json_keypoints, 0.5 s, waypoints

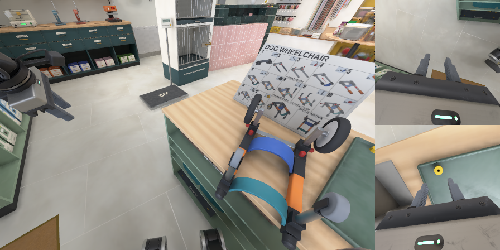R 316 -718 85, 0 0 -100, -88 -48 0, 49. L 467 310 174, 39 0 -92, -84 -42 -35, 37. Base. Head -7 43. Camera 122 -10 404, 72 -9 -69, -12 -99 0
{"right": {"points": [315.4, -718.0, 204.9, 346.0, -701.8, 85.0, 285.5, -735.0, 84.9]}, "left": {"points": [420.4, 310.0, 284.7, 443.4, 298.2, 164.1, 491.0, 322.2, 184.3]}, "base": [0.0, 0.0, 0.000], "head": [-0.120, 0.757]}

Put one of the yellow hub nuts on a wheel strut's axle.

{"right": {"points": [316.0, -734.1, 156.1, 346.7, -717.8, 36.2, 286.2, -751.1, 36.1]}, "left": {"points": [420.4, 309.9, 284.8, 443.4, 298.1, 164.2, 491.0, 322.1, 184.3]}}
